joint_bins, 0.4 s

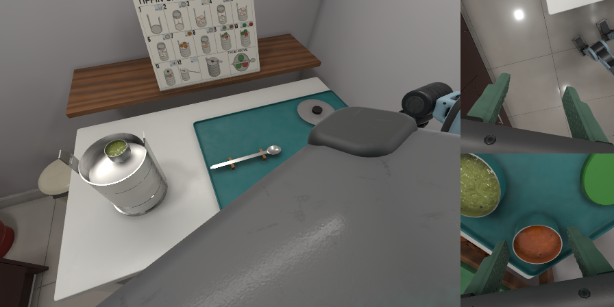R joints 127 123 -122 100 72 -75 -57, 145 -684 37, -11 -8 -99, 64 -77 -1, 68. L joints 122 73 -75 126 -74 107 8, 368 339 318, -1 0 -100, -74 -67 0, 62. Torso joints 428. Base. Head -39 54. Camera 159 -46 568, 46 -37 -81, -63 -78 0

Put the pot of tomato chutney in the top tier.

129 127 124 126 128 131 129 157 128 128 128 128 128 128 128 145 128 128 128 128 128 128
